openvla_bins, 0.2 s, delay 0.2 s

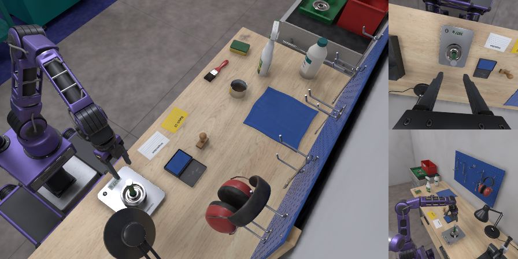R -231 125 996, 15 62 77, 49 -72 48, 50. Camera 1174, 3 -54 -84

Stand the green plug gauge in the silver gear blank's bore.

done
